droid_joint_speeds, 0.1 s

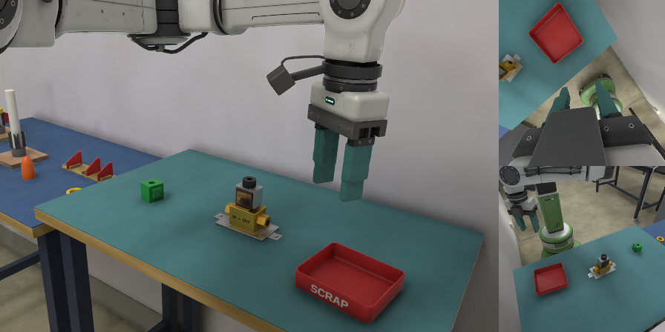R joints -25 85 85 111 -87 -96 -57, 679 -209 239, 0 0 -100, -49 -87 0, 50. Torso joints 516. Camera 183 -419 460, 76 54 -36, 59 -81 5

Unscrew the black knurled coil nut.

[-0.32, 0.01, 0.04, -0.08, 0.07, 0.00, 2.09, 0.51, -0.010]
